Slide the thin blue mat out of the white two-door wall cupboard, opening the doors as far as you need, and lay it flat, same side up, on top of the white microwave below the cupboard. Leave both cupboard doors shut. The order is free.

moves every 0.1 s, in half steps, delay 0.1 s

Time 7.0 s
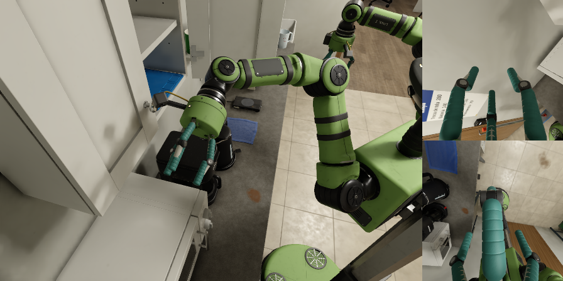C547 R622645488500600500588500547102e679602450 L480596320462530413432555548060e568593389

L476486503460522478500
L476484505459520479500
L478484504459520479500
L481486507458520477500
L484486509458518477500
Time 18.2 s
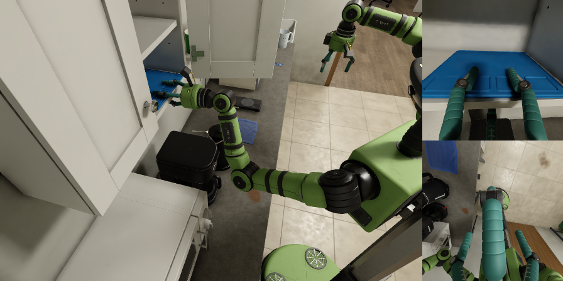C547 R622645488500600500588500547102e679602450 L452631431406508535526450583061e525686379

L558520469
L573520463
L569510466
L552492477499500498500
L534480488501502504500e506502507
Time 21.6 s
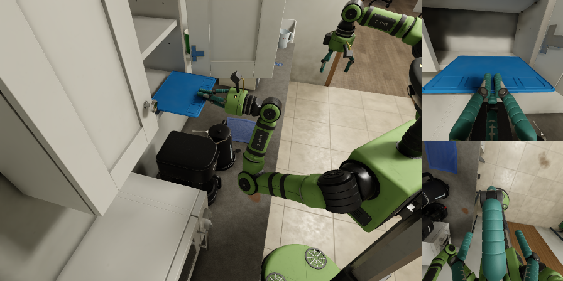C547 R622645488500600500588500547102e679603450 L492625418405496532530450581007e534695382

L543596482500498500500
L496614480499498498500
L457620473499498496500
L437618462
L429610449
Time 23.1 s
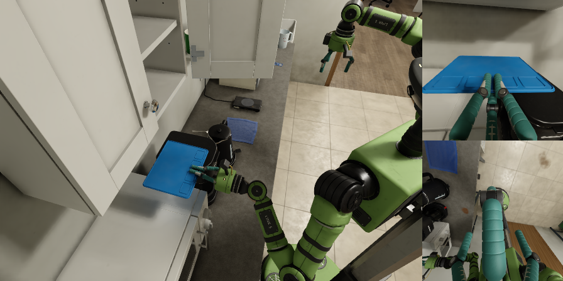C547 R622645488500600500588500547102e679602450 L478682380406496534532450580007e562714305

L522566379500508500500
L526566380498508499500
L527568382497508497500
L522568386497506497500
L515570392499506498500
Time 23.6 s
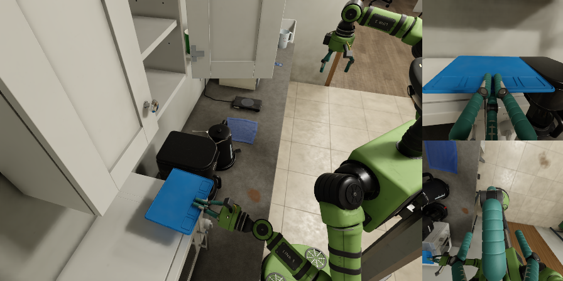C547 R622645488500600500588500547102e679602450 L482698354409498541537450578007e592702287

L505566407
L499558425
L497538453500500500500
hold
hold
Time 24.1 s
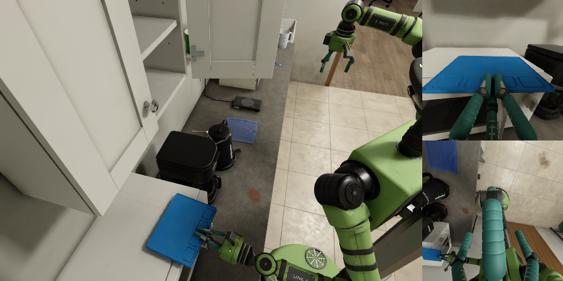C547 R622645488500600500588500547102e679602450 L483710337410499543538450578007e601703291

hold
hold
hold
L501498502501500504500
L501500502
L500504500
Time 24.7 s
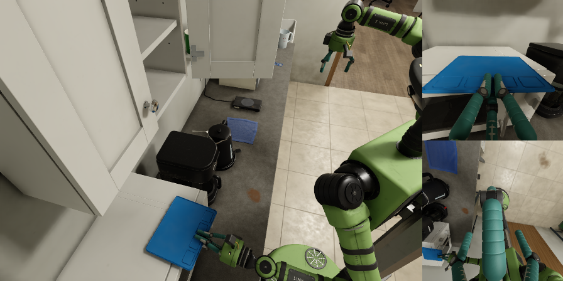C547 R622645488500600500588500547102e679602450 L483710337410499543538450578007e601703292

L500506500
L500508500
L500510500
L502510499
L502510501
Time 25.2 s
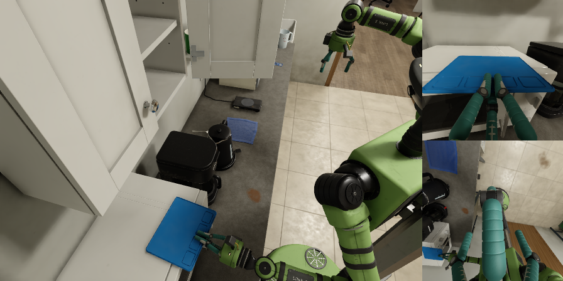C547 R622645488500600500588500547102e679602450 L483712337410499543538450578007e601705293

L502510501
L502514501
L500496500
hold
hold
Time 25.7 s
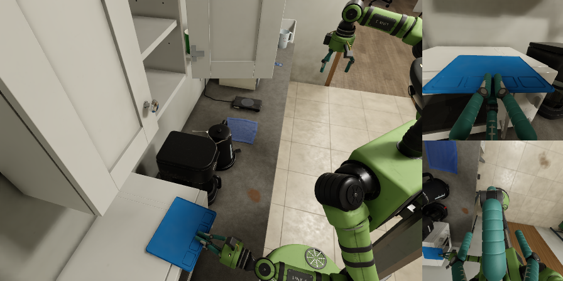C547 R622645488500600500588500547102e679602450 L483713337410498543538450578007e602706295

hold
hold
hold
L502500501500500500535
hold
hold
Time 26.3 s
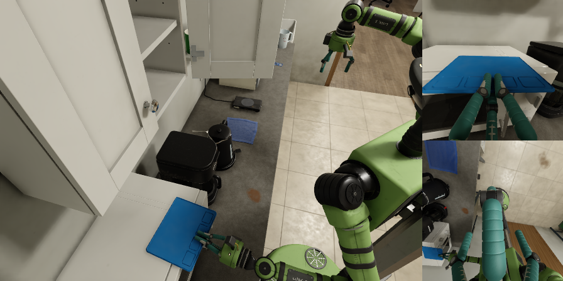C547 R622645488500600500588500547102e679602450 L483712337410499543538450578022e602705294

hold
hold
hold
L521498492
L563492480
L578470474496500495500
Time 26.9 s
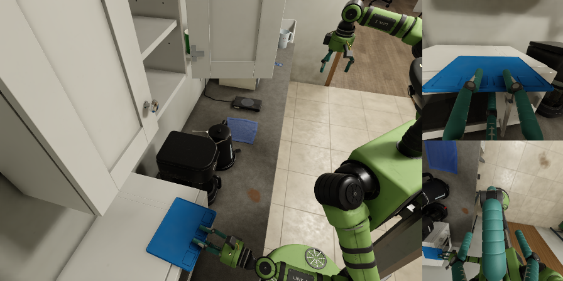C547 R622645488500600500588500547102e679602450 L485712336410499543538450578043e605704294

L561438481492500486500
L518424497490500478500
L477442513489500476500e426398392
L450472523491500477500e404440425
L433490527491500477500e393474454
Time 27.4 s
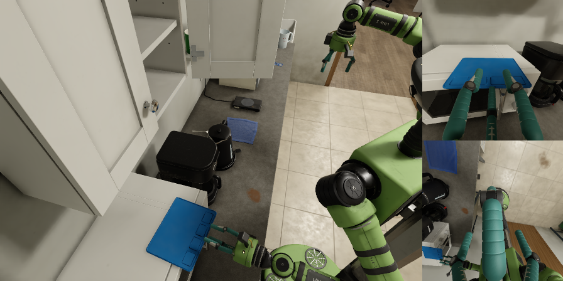C547 R623645488500600500588500547102e679602450 L492701334410511542532450581042e602685278

L417496536489502476500e366478461
L403500538488500474500e344476470
L392508537486500473500e336482486
L391518535488500474500e348496506
L417534530490500480500e396526523
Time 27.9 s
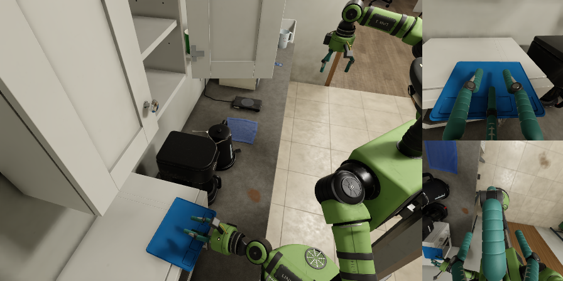C547 R622645488500600500588500547102e679602450 L473701341414529541524452585043e573681273

L444546529e441552535
L442540529e453564547
L418528532e431550549
L390516536
L372516539
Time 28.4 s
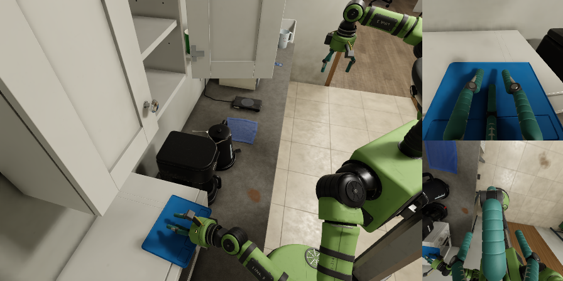C547 R624644488499600500588500547102e679602450 L459706347416536540521454586039e557689281

L365516536
L373516534
L407516522
hold
L473514501
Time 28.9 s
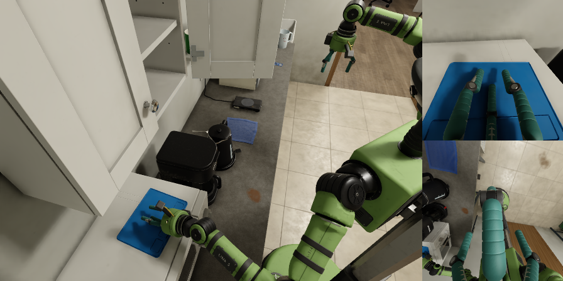C547 R623645488500600500588500547102e679602450 L437706354416537540521454586039e539685288

hold
hold
hold
L505484505502498501471
L521452515503498503500
L541422536505496511500
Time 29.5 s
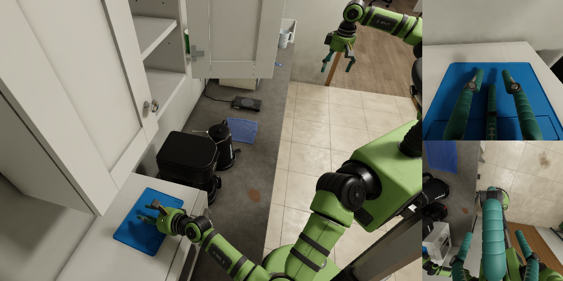C547 R622645488500600500588500547102e679602450 L436706355416537540520454586034e539685288

L559408554508492521500
L571412575512488526500e520580548
L575420589513486530500
L574430599513486530500
L573434602513486532500
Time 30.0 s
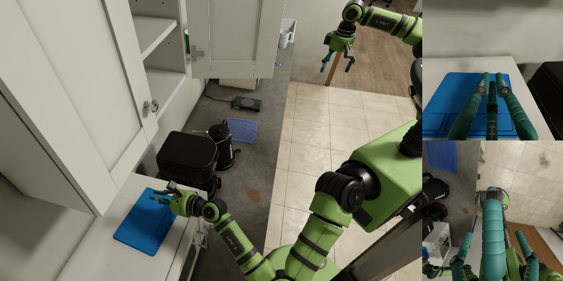C547 R623645488500600500588500547102e679602450 L449689368409522536522452585014e542699297

L575436601513486532500
L577434601511486532500
L581434602511486532500e499560621
L581434602509486533500e503552628
L580438604509486531500
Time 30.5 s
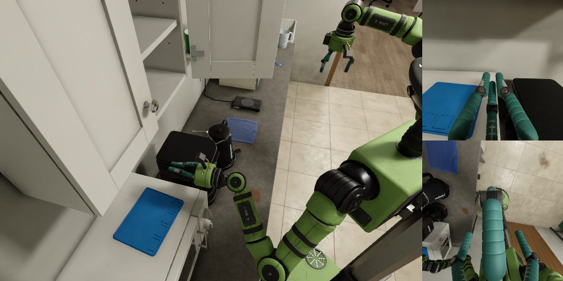C547 R622645488500600500588500547102e679603450 L464676388404499527524450583014e542712319

L578440605507486531500
L578442605507486531500
L582444606507486533500
L584444605505486534500
L585446607505488534500
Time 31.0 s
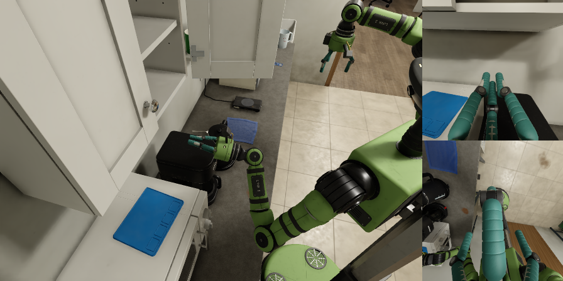C547 R622645488500600500588500547102e679602450 L480664410404477516526451583014e545718346

L585448607505488534500
L585450607504488534500
L585452607503486532500
L585452607501486533500
L585454609501486533500
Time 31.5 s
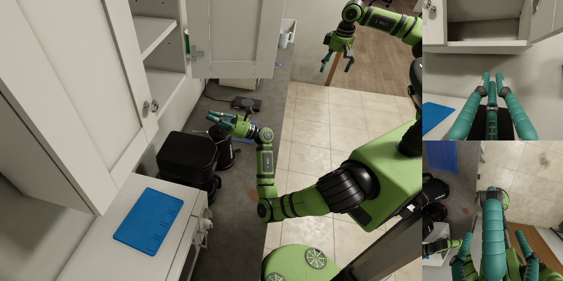C547 R622645488500600500588500547102e679602450 L497654432411455506529455584014e550714370

L584458611501488533500
L580462614501488533500
L577466615499488534500
L573468618498488530500
L568464616499490525500
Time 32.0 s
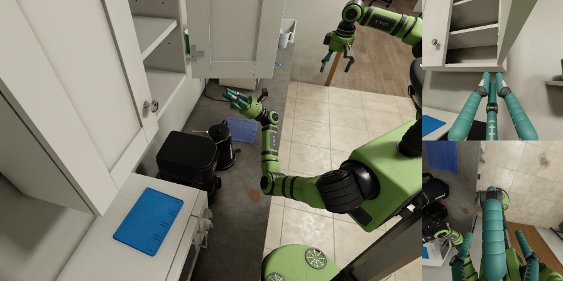C547 R622645488500600500588500547102e679602450 L513646455423436498530461587014e555702391

L556440594499494517500
L540416568
L522406535
L508414512
L500442500
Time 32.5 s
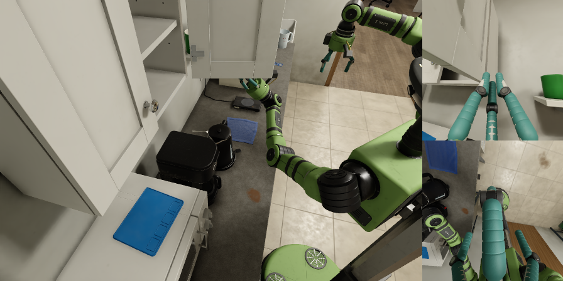C547 R622645488500600500588500547102e679602450 L523632470430429495530464588014e560686405

hold
hold
hold
hold
hold
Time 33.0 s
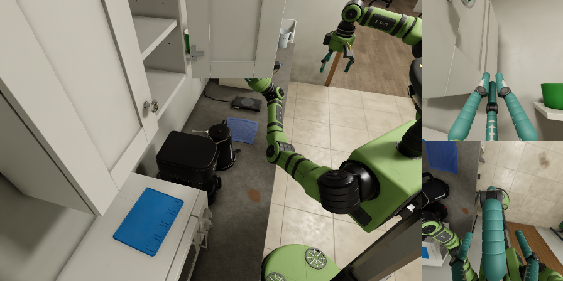C547 R622645488500600500588500547102e679602450 L523627470430429495530464588014e560686405

hold
hold
L499502498
hold
hold
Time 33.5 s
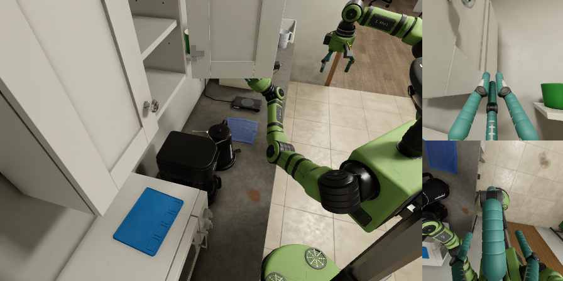C547 R622645488500600500588500547102e679602450 L523627470430429495530464588014e560686405

hold
L503500480499500496500
L505500459
L504500434498500494500
L504500418500502494500
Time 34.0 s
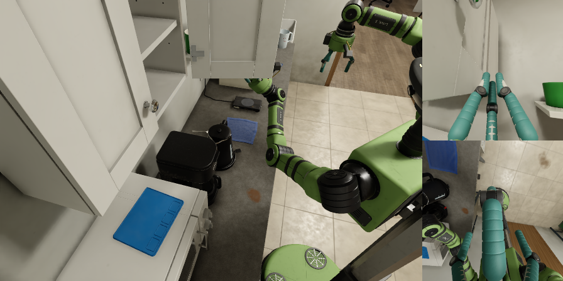C547 R622645488500600500588500547102e679602450 L524627465428430496530464589014e559691402

L497498403500504494500
L490498386502504493500e473568429
L475498376500504494500
L463498369502504493500
L445498372502506491500
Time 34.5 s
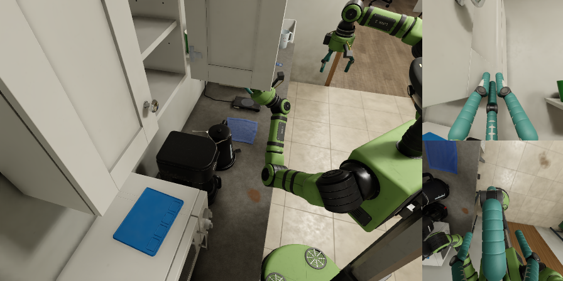C547 R622645488500600500588500547102e679603450 L520627443425434499531463588014e554705387

L432498378502506491500
L416498389502506491500
L403498399502506491500
L390498413502504491500
L384498427501506489500e446496434
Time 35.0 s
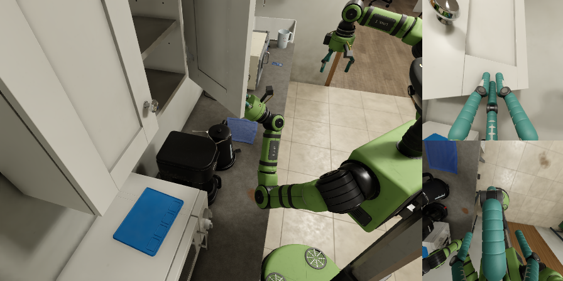C547 R622645488500600500588500547102e679603450 L503627421421439502532461586014e545711371

L383498446501506489500
L387498461502506491500
L400500477500504492500
L413500487500504494500
L429500497498504494500
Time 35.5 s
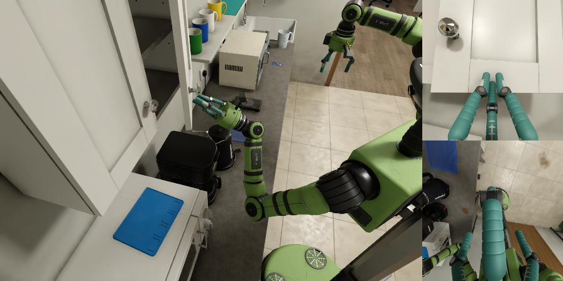C547 R622645488500600500588500547102e679602450 L481626413417444505533459585014e536708362

L440500502
L449500504501502496500
L460500505501502496500
L474500503
hold
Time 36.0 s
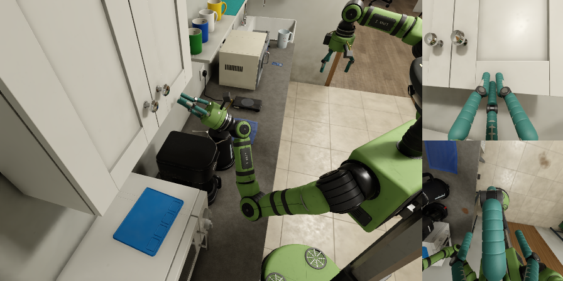C547 R622645488500600500588500547102e679602450 L471626414416446506533457584014e532706362

hold
hold
L500500500
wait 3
L501500502
hold
hold
L527512492500500500540
L552522485500500500540
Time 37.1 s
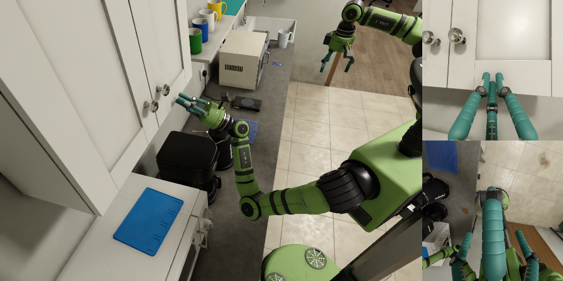C547 R622645488500600500588500547102e679602450 L470626414416447506533457584014e533706362

L575532479500500500540
L582534475500500500523
L584534474
L578534476
L555524482
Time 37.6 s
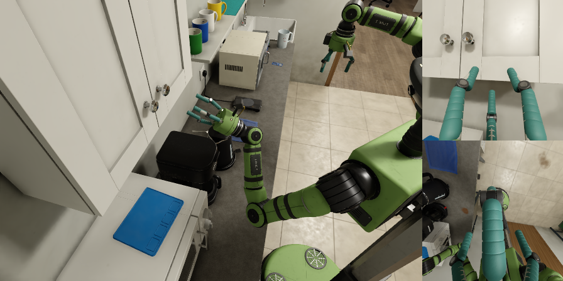C547 R622645488500600500588500547102e679602450 L483632410416447507534458584060e539712357

hold
hold
L502502499
hold
hold
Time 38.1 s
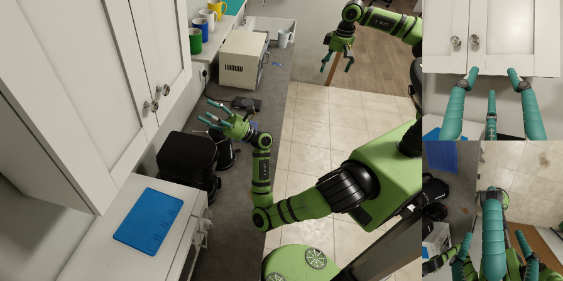C547 R622645488500600500588500547102e679602450 L490635408416447507533458584060e543715355

hold
hold
hold
hold
hold
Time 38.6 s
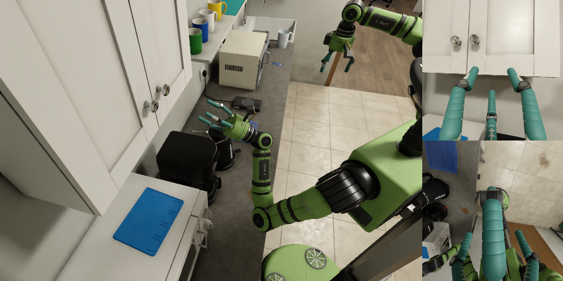C547 R622645488500600500588500547102e679602450 L491635408416447507533458584060e543715355

hold
hold
hold
hold
hold
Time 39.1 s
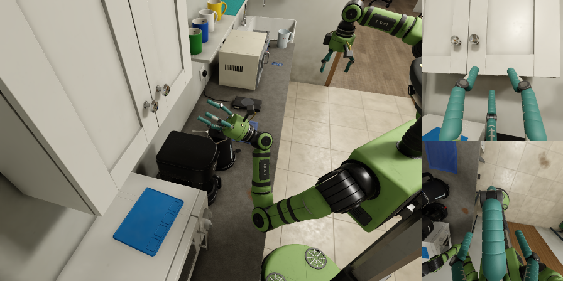C547 R622645488500600500588500547102e679602450 L490635408416447507533458584060e543715355

done
